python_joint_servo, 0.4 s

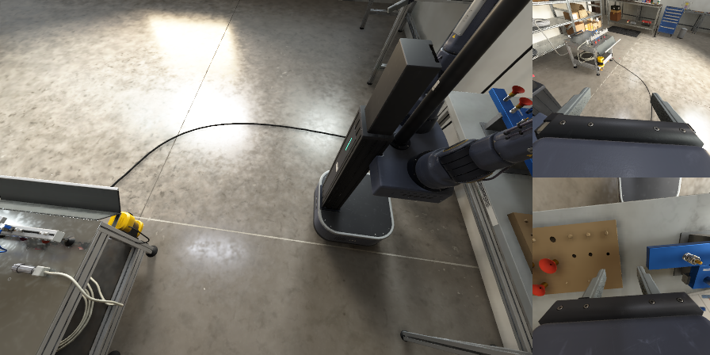R joints -36 15 -44 104 -10 63 -2, 409 -269 120, 0 2 -100, 0 100 2, 56. L joints 113 -11 11 101 -58 89 -69, -169 475 297, -86 -32 -41, -35 94 0, 110. Torso joints 484. Base. Camera -504 -668 735, -7 49 -87, 99 14 0
right.servo_j([-0.623, 0.262, -0.759, 1.820, -0.168, 1.095, -0.038])
right.gripper.move(0.056)
left.servo_j([1.971, -0.193, 0.195, 1.763, -1.017, 1.547, -1.204])
left.gripper.move(0.110)
torso.move(0.484)
base.move(0.000, 0.000, 0.000)

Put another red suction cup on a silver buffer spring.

right.servo_j([-0.382, 0.305, -0.832, 1.733, -0.100, 1.057, -0.357])
left.servo_j([1.971, -0.193, 0.196, 1.765, -1.017, 1.545, -1.201])
torso.move(0.485)
